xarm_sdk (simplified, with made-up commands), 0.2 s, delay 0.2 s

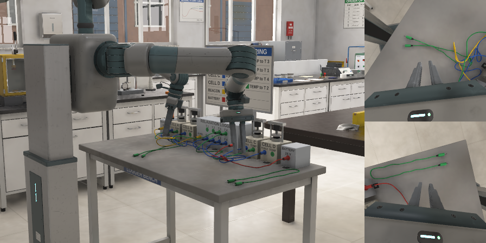R 516 -398 97, -10 -23 -97, -91 41 0, 23. L 491 70 116, -17 18 -97, 72 70 0, 23. Base. Camera -839 -1772 542, 60 78 -17, 79 -61 -1
right.set_servo_cartesian([515.6, -398.5, 97.0, -179.8, -14.7, -114.3])
right.set_gripper_position(155)
left.set_servo_cartesian([491.4, 69.7, 115.9, 179.7, -14.3, 134.2])
left.set_gripper_position(156)
base.move(0.0, 0.0, 0.0)

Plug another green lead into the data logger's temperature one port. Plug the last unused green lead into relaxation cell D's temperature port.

right.set_servo_cartesian([437.2, -446.0, 77.2, -180.0, -15.0, -161.6])
left.set_servo_cartesian([404.1, 85.6, 81.2, 180.1, -15.0, 189.9])
base.move(0.1, 0.0, 0.0)
